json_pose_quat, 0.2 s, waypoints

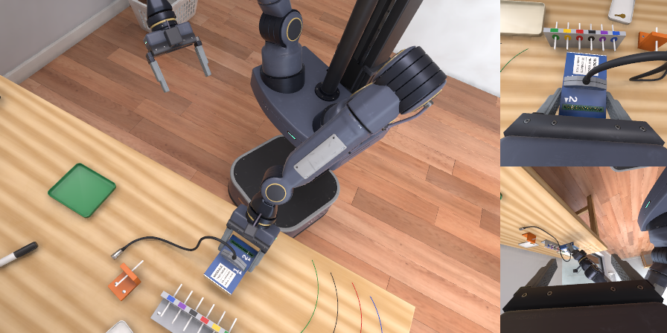R 468 -97 270, 3 76 -65, -100 5 2, 104. L 573 294 70, 52 18 -83, 34 -94 1, 78. Camera 751 437 853, -39 -36 -85, -80 59 11
{"right": {"position": [0.468, -0.097, 0.270], "rotation": [0.298, -0.624, 0.661, 0.294], "gripper": 0.104}, "left": {"position": [0.573, 0.294, 0.070], "rotation": [0.045, -0.942, -0.168, -0.286], "gripper": 0.078}}

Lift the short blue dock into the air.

{"right": {"position": [0.499, -0.073, 0.295], "rotation": [0.295, -0.648, 0.641, 0.286], "gripper": 0.090}, "left": {"position": [0.587, 0.270, 0.120], "rotation": [0.025, -0.946, -0.119, -0.299], "gripper": 0.068}}
